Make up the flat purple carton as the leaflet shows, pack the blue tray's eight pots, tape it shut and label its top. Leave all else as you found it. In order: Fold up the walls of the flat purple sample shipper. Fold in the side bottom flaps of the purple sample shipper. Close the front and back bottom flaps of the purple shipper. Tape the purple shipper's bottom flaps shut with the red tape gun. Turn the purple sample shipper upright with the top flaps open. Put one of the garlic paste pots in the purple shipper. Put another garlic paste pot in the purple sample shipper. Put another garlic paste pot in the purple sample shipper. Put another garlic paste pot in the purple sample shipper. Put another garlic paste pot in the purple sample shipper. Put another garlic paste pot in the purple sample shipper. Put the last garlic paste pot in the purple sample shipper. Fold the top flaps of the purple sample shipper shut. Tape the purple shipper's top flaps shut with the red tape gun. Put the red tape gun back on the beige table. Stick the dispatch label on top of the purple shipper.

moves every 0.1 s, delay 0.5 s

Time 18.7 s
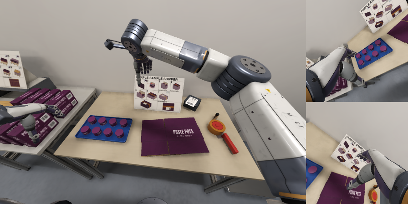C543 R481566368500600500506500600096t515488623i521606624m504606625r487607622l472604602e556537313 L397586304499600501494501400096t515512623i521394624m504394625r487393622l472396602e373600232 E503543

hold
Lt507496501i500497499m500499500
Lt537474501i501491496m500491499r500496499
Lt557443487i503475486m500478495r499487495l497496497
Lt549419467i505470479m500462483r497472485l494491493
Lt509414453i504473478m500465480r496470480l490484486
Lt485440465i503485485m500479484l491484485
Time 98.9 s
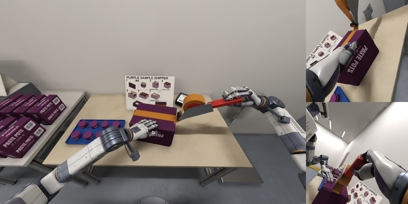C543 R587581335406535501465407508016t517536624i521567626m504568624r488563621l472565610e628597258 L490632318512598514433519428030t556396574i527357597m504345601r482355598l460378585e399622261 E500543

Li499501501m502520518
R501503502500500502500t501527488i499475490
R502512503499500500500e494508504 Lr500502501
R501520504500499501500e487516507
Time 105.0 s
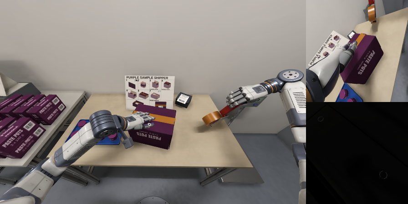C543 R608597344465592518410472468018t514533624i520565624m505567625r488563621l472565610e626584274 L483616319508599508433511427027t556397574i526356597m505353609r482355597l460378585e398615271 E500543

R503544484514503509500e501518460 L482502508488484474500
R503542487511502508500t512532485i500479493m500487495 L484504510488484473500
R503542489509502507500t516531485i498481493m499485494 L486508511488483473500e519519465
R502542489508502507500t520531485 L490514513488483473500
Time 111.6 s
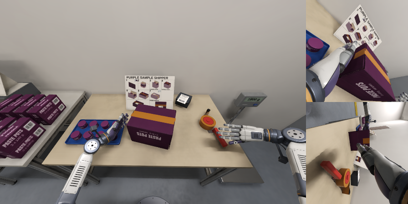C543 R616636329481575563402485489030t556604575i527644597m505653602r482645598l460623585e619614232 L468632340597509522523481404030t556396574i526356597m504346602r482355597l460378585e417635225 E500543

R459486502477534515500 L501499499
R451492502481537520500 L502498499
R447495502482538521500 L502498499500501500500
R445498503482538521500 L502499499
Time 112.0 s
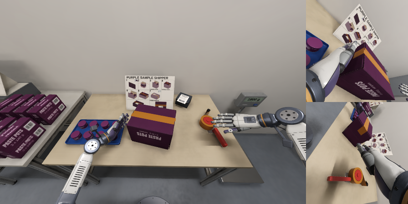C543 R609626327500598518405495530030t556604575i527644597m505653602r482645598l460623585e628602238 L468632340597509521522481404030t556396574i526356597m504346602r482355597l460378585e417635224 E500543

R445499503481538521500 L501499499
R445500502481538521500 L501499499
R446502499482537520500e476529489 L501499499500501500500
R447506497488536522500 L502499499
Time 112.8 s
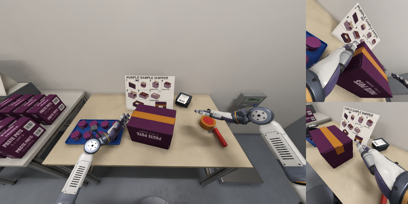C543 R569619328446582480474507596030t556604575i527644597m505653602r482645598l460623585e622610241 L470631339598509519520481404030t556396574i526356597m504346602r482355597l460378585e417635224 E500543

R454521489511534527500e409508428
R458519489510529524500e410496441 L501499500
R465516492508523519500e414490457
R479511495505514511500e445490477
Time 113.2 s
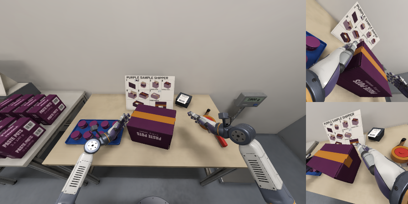C543 R547622327418557507519515597030t556604575i527644597m505653602r482645598l460623585e604626227 L470631338598509518519481404030t556396574i526356597m504346602r482355597l460378585e416635224 E500543

R491505498502506505500e477495491 L501500500
Re497499499
hold
R500500500500500500500
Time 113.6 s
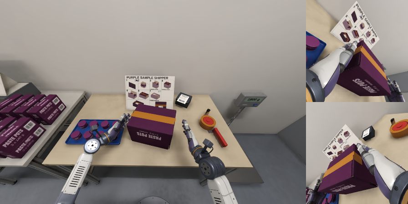C543 R529628325417520552555516582030t556604575i527644597m505653602r482645598l460623585e566632199 L471630338598509517519481404030t556396574i526356597m504346602r482355597l460378585e416635225 E500543

hold
hold
hold
hold
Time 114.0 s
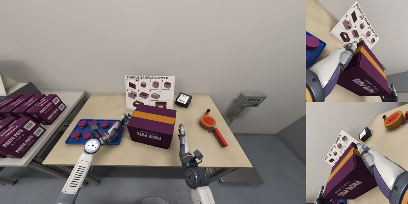C543 R524630324423509563564519575030t556604575i527644597m505653602r482645598l460623585e552630193 L471630338598509517519481404030t556396574i526356597m504346602r482355597l460378585e417635225 E500543

hold
R500499499
hold
hold
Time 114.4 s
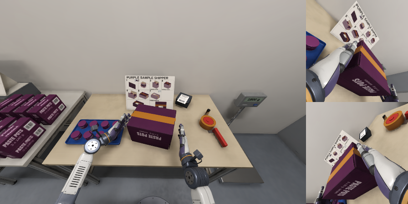C543 R524630324423509563564519575030t556604575i527644597m505653602r482645598l460623585e552630193 L471630338598509517519481404030t556396574i526356597m504346602r482355597l460378585e417635225 E500543

hold
Re505501501
Re515502502
Re522503504
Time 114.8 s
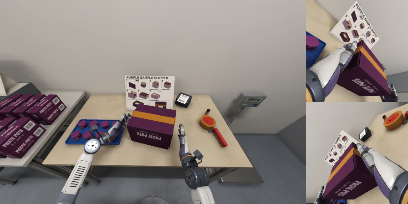C543 R524630324423509563564519575030t556604575i527644597m505653602r482645598l460623585e552630193 L471630338598509517519481404030t556396574i526356597m504346602r482355597l460378585e416635224 E500543

Re525502505
Re525502505
Re524501506
R500501500e524501507
Re525501508
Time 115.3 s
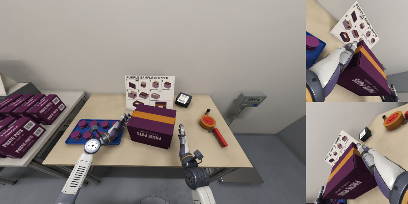C543 R524630324423509563564519575030t556604575i527644597m505653602r482645598l460623585e554630193 L471630338598509517519481404030t556396574i526356597m504346602r482355597l460378585e417635224 E500543

Re526500509
R499500501e525500510 L501500500
R490499503e511503511 L507500498
R481500506500499500500e493507512 L515500495
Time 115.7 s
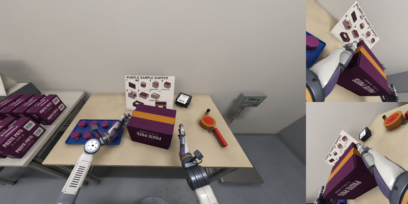C543 R524630324423509563564519575030t556604575i527644597m505653602r482645598l460623585e564631195 L471630338598509517519481404030t556396574i526356597m504346602r482355597l460378585e416635225 E500543

R476499507e483508511 L519500494500499500500
R476500507500499500500e482507510 L518500494
R484500504e488504506 L513500496
R494499502499499500500i500501499e497502505 L506498499m500500499
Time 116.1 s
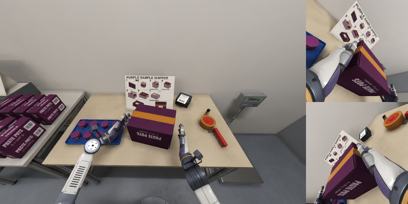C543 R523630324423509563564519575030t556604575i527644597m505653602r482645598l460623585e574631199 L471630338598509517519481404030t556396574i526356597m504346602r482355597l460378585e416635225 E500543

R497487505493499502500e514504519 L505487503494501501500r501502502l500499500e504502510
R499473510486499505500i500499501e530508543 L505473508486502503500m500502502l500499500e503503526
R500462515479499507500r501497503e529511566 L505461513478502505500i501502502r501503503l500501501e500503547
R499459517473498508500i500498503m500497504e511512581 L504458516472501506500r501503504l500501501
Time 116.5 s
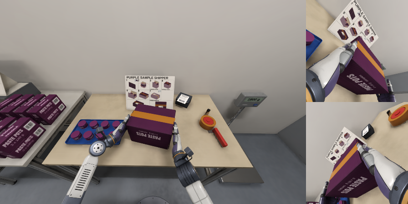C543 R515630327423509563563518575031t556604575i527645595m505655600r482646596l460623585e570634203 L478630336598509519520481404031t556396574i526356596m504345601r482354596l460377584e421636223 E500543

R496462517470496508500i500497503m500497504r501497504l500500501e498506591 L502462517469501507500i501503503l500501501
R494469517469495508500m500496505e496496596 L501469517469501507500i501503504m501503504r501503504l501502503
R495478518469496508500i501498501r500496504e501486592 L501479517469501507500r501504505
R496486518469496508500i500497503m499495506r500497504e503479582 L503486516469501506500i500503504m500504505
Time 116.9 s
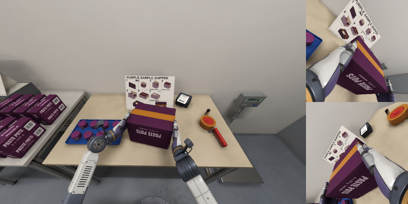C543 R515624329423514562564530571032t556604575i526646595m504656599r482647595l460623584e573636211 L479624338597515518521470407032t556396574i526355595m504345599r482353595l460375583e423637226 E500543

R497495519469496508500r500496504l501499502e503476566 L504495516468501506500l500503503e492467561
R497503519469496509500i500497503r500496505e505475553 L504502516468501505500e482460554
R496512519469496509500r501495505l501497503e507477541 L503512517468501505500m500504505r500504505e479458546
R496520520469497509500l500499500e512478532 L503521518468501505500e485460540
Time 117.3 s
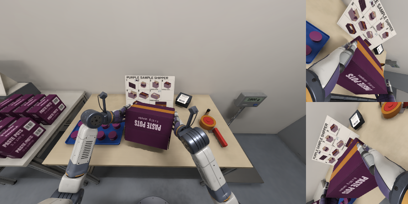C543 R515611336420530553558563552031t556604575i527645595m505655600r482646596l460623585e574638244 L478611344595530510528437427031t556396574i527355595m505345600r482353595l460376584e420634254 E500543

R497529520470498509500i500496504l500500499e517478525 L504530518469500504500r501505505e493463535
R499537519471499510500m499495505r500496504l499501498e513482519 L506537517470500504500i500502502m500503503r501506506e501466531
R499536516476500509500i500496504l499501497e498493510 L506537514475499503500r500505505e508474526
R498530511482500507500i500495505m499495506r500496504l499501497e489500505 L506530510481499501500i500503502m499503503r500504504e511482520
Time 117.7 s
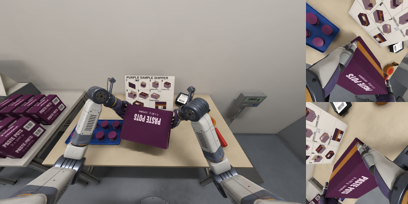C543 R514611343416542535550584520031t556604575i527645595m504655600r482646596l461623586e575629272 L478610351591541496536416460031t556396574i527356596m505346601r482354596l460377584e416621279 E500543

R496518506490500505500i500496505m499495506r500496505l500502496e490502502 L504518505489499499500i500503503m499504504r500504504l500502503e509491511
R496506501l500502496 L503506501e504497504
R502499499i500496505m499496504l500502496 L498499500i500504504
R509498497r500497504l500499500 L492497501i500503503l500502502
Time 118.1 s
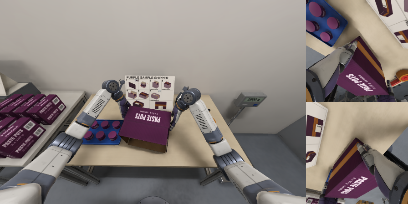C543 R515624350412545515543589484030t556604575i527643596m504654601r482645597l460621587e581620283 L478624357587545478545411497030t556396574i527356597m505346601r483355597l460377585e412605294 E500543

R513498497i500496505m499496504 L488497503i500502502m500503504r501504504l500501500
R513498496502500502500i500501500m500499501r500501499l500499500 L486498502501499498500i500499500m500500501r500501501l500499498
R509497489512500498500i500504497m501503497l499503496 L487498494512500497500i500498498m500498497r500497497
R503496480525500495500i500504496m501504496r500503496l499504495 L488496483525500495500i500498498m500497497l500498498
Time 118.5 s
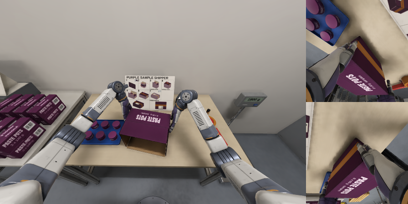C543 R516630351411544509540587473029t556604575i527643597m504654602r482644598l461622587e578620285 L478630359586543473547412509029t556396574i527357597m504347602r482355597l460377586e415600299 E500543

R498496473534500493500 L489496475533499493500i500498498m500498497r500497497l500499499
R497497471537500493500i500502498 L490497472536499492500
R497503474537500493500 L493503475537500492500
R496510476537500493500i500501498 L495509477537500492500m500501500
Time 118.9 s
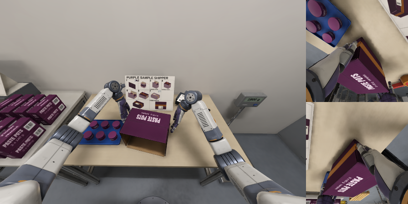C543 R520629350410542511538589475026t556604575i527641600m504650606r482642602l461619590e581620283 L473629360587542474545411507028t556396574i527359599m504349605r483359601l460378586e413599298 E500543

R495515478536500493500 L496515479537500492500m500501500
R495518479537500493500e508508431 L497519479537499492500m500496495
R495520480537501493500i500501498e500505428 L497521479537499492500e491511435
R495521481537501493500i500501498e486504427 L497521479536500492500
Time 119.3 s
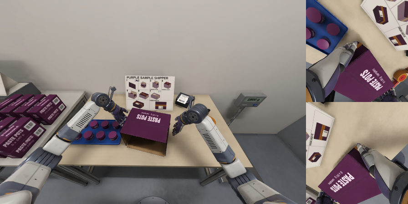C543 R520628341414541530547586517030t556604575i527644596m505653602r483642601l461620588e590627267 L470628352591541494536413466029t556396574i527356597m504349605r483355597l460377585e397608280 E500543

R495519484531500494500i500502497e476504436 L497519484531500493500
R496516487523500496500i500502497e472504450 L497515489523499495500m500501500
R497512492517501497500e469503461 L499512494517498496500
R498511493515501497500 L498511494515498497500m500496495e477468526
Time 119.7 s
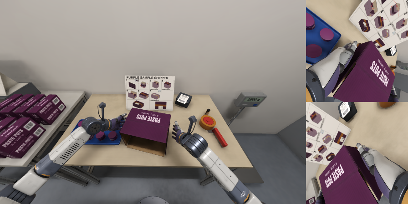C543 R518633333418529548555561557029t556604575i527642599m505653602r483642601l461620588e596631241 L469634343595529512528438426028t556396574i527356597m504351607r483355597l460377585e387614252 E500543

R498509494511501498500 L496508496511499497500e481472526
R499506497 L496504497506500498500e491486514
L500501499e499498503
R501500500500500500500 Lm500501500
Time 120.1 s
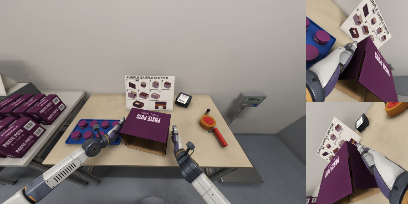C543 R517639327419514557558530575028t556604575i526641600m505653602r483642601l461621588e589632216 L468639337597515520523470408028t556396574i527356597m504352608r483355597l460377585e383613237 E500543

R501500500
Lm500496495
Lm500494493
R495500501500501500500 L504500500
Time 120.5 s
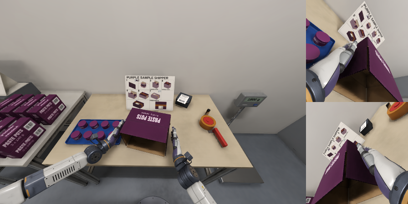C543 R516642325420509559560519578028t556604575i526641600m505653602r483642601l461621588e578633205 L467642336597509522523481405029t556396574i527356597m504349606r483355597l460377585e377604245 E500543

R487500503500502500500 L511500500500502500500
R481500504500502500500 L515500500m500501500
R480500504500502500500 L514499501500502500500
R486500503500502500500 L510500501500502500500m500496495
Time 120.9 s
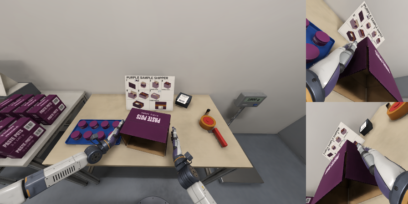C543 R516642325420509559559519578028t556604575i526641600m505653602r483642601l461621588e577633205 L467642336597509522523481405028t556396574i527356597m504351608r483355597l460377585e377604245 E500543

L507500499
R496494503497499502500i501501498m500500499r499501498l500502497 L507495501496502501500t502501501m500499498
R497486506492499503500i501501498 L509487503491502501500m500499498
R498480508488498504500i501501498m500499500e538505537 L508480504488502502500
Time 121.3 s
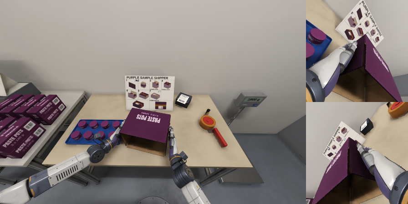C543 R511642327421509561561519577028t556604575i526641600m505653602r483643600l461621588e571634205 L471642336598509520522481404028t556396574i527356597m504350607r483355597l460377585e378607245 E500543

R498476509484498505500i501501498m500499501r500500498l500501497e536505546 L506477505483502504500t499500501m500500498
R499472512478497507500i502500498m500500501r500497502l500501497 L506473510477502506500m500503502
R499471516473497508500i502500497r500497502l500501497 L506471514473501506500t499500502m500501498
R499475517471496508500m500499502r500500498 L507475516471500506500m500504502
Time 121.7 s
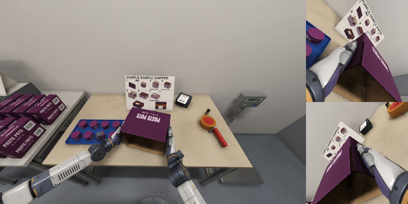C543 R510641328423511563564521574030t556604575i526643598m505654601r482645598l460622587e567635205 L473641337598510520521478405030t556396573i527356596m505346602r483355597l460377585e380609244 E500543

R500481517471496508500i501499498r500498499l500498499e496499565 L507482515470501507500m500501499r500501501
R501486517471496508500r501499498l500499498e492496562 L507488515470501507500m500498496
R502491518470497508500m500497504r501499501l500499500e488493559 L508492515469501506500i499502501m500497495r500501502
R502497519470497508500m500496504e487490553 L508498516469501506500m500500501
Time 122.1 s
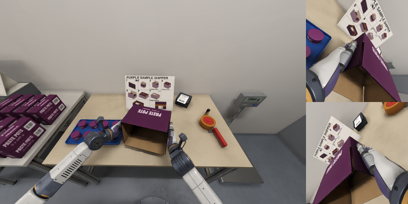C543 R510632332422521559562544565030t556604575i526644597m505655600r482645597l460623586e578637222 L474631341597521516523456413030t556396574i527355596m505346602r483355597l460377585e390620239 E500543

R502503519470497508500i500499502r500498503e498484551 L508504517470501506500i500502502m500499501
R502508519471497508500r500498503e502482547 L508509517470501506500i500502503m500500502
R503514519471498507500i500499503m501495505r500498504l500500502e506480542 L509515517470501506500i500504505m500502504r499502502
R503521519471498507500i499498503e501482535 L509523517470501506500t500501502i500503503
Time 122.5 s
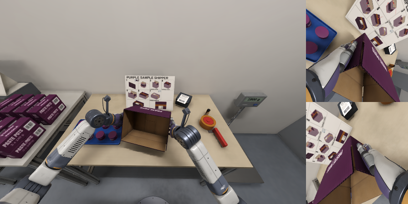C543 R511626338418535546555573542031t555604575i528644593m504656599r482646593l460623582e577637246 L475625346594534506530427438031t556396574i527355596m505345598r482354596l460377585e393618259 E500543

R502526519472498507500i499498504r500497504l500499502e498484529 L509527516472501505500i500503503r499502502
R501527516476499507500m500494507r500498502e499486524 L508528513476500504500i500503503m500500499
R500520511484500506500i499497504m500493508r500498503l500499502e502489516 L507522508483500502500t501501501i500503504
R498510505492500504500m500495506r500498502l500499502e502495508 L506512503491500500500m500501500r500501500
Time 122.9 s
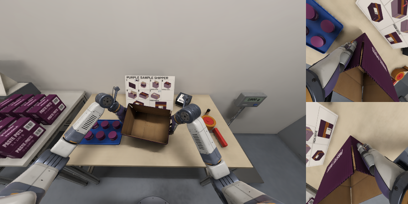C543 R513628345414542528546588509031t555604574i528645594m504656598r482647594l460623582e575632266 L477628353590542491538412473031t555396574i527356595m505344599r482354596l460377585e402612279 E500543

R500502500m501495506r501497503 L502503500m500501502r500501500
R505498498i499497503m501495506r501497504l500498502 L494501500i500502503r500501499
R511497498i499497503m501495506r501497504l500499502e515498496 L489500502t501500500m500501501r500500498
R514498498r500499502l500501500e520495496 L486500503t499499499r500499496
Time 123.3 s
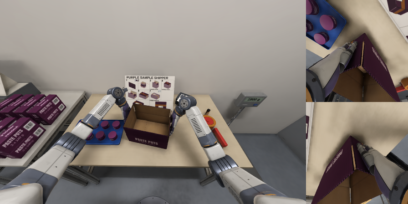C543 R515639351411544511540588476031t555604574i527645595m504655600r482646595l460623584e575625278 L478638359587543475546411505030t556397575i527357596m504346601r482355598l460377585e414606294 E500543

R513498498i500501499m500501500r500501499l500501499e518495497 L488499502t500499499i500499498r500497496
R507499498i501502498m499503496 L493499501t500500499r500497496
Rm499503496 Lr500499500
Rm500502497l500499501 Lt499499500i500499499
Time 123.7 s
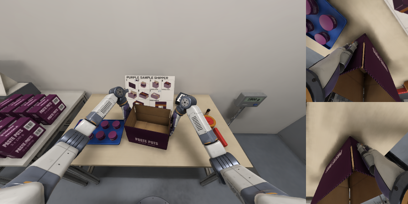C543 R517640351410542509539588473028t555604575i526642598m505652604r483644598l460622586e577623281 L477639360586543473546412509030t557397576i527358599m504346602r482357601l460377585e418604297 E500543

Rm500503496l500502497
R502499500m500503496 L499498500t498499500
R511492498 L494488501
R522484495501500500500e525490498 L488475503e489487504
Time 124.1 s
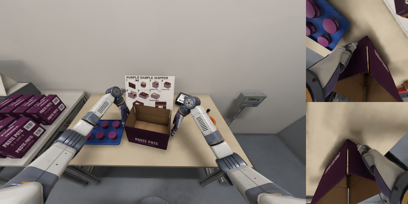C543 R520639350409541509538589473028t555604575i527643597m505651605r483644598l460621588e583622280 L473639360587542473545411509030t558397574i527358598m504347602r482354596l460377585e415604297 E500543

R529481491507495499500e536488493 L479468502502504501500e478477505
R531483488514489498500 L473469498506508502500e469473502
R527489486521482497500 L469482492513517505500e468479494
R522494485527477495500 L469496487519525507500e470489487
